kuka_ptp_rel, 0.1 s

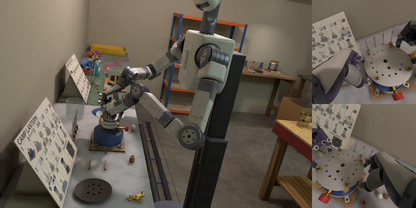R joints 31 40 -57 117 25 -62 66, 483 -68 987, -3 34 -94, 99 10 0, 33, tips 15 14 125, 15 80 125, 6 44 74, -10 40 66, -22 39 60. L joints 12 26 -37 122 10 -76 60, 468 75 988, 3 -33 -94, -99 -10 0, 33, tips 15 -14 124, 15 -80 126, 6 -44 74, -10 -40 66, -21 -39 60. Torso joints 862. Base. Camera 513 1325 1538, -19 -92 -33, -98 14 15

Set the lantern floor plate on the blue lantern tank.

R: PTP_REL {A1 -0.08, A2 -0.15, A3 -0.01, A4 0.04, A5 -0.39, A6 -0.35, A7 0.26}
R: GRIP(17.8)
R: SET_index({index_x 0.6, index_y -1.0, index_z 0.1})
L: PTP_REL {A1 -0.14, A2 0.11, A3 0.12, A4 -0.06, A5 0.14, A6 0.33, A7 -0.01}
L: GRIP(28.8)
